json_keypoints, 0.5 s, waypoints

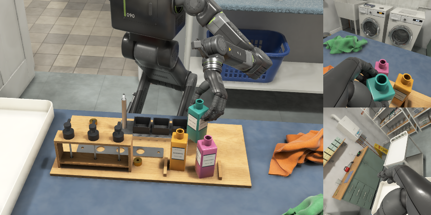R 497 -186 537, 83 53 -18, 50 -85 -17, 96, tips 15 -12 123, 21 106 124, 4 106 125, -13 107 122, -28 104 102. L 507 413 173, 57 -31 -76, -48 -88 0, 42, tips 15 -16 124, 21 -73 126, 4 -73 126, -13 -73 121, -28 -68 109. Base. Camera 1506 695 933, -75 -31 -59, -40 92 3
{"right": {"points": [397.2, -249.5, 557.9, 468.0, -137.2, 546.4, 526.1, -235.7, 527.0], "thumb": [14.9, -12.0, 123.1], "index": [21.1, 105.6, 124.2], "middle": [3.9, 106.3, 125.3], "ring": [-12.6, 106.7, 121.6], "little": [-28.2, 104.4, 102.2]}, "left": {"points": [438.8, 450.4, 265.0, 491.9, 385.8, 173.5, 521.8, 440.5, 173.4], "thumb": [15.0, -15.9, 124.4], "index": [20.8, -73.3, 125.6], "middle": [4.1, -73.1, 125.6], "ring": [-12.6, -73.0, 121.2], "little": [-28.0, -67.6, 109.5]}, "base": [0.0, 0.0, 0.000]}

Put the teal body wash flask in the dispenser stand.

{"right": {"points": [397.3, -249.5, 557.7, 468.1, -137.1, 546.3, 526.2, -235.6, 526.7]}, "left": {"points": [451.7, 383.4, 285.7, 483.8, 308.9, 194.1, 520.1, 339.8, 194.1], "thumb": [15.0, -37.8, 120.4], "index": [20.8, -61.3, 123.6], "middle": [4.7, -65.2, 123.8], "ring": [-12.2, -70.9, 121.3], "little": [-27.9, -67.5, 109.5]}, "base": [0.1, 0.0, 0.000]}
